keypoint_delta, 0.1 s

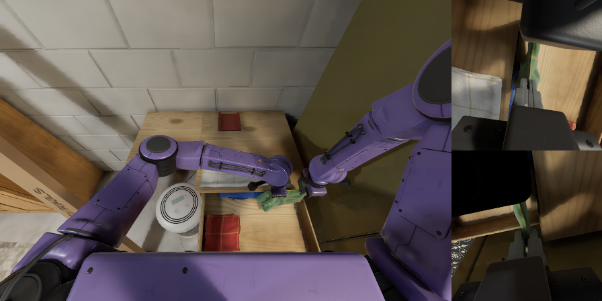R 324 604 228, 10 99 5, 0 -5 100, 10. L 211 603 227, 28 96 5, 0 6 -100, 2. Base. Head 0 54. Camera 1530, 0 81 58, 100 0 0

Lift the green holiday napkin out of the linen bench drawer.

R500500500500500504500500495 L500500500500500505500500496 E500499
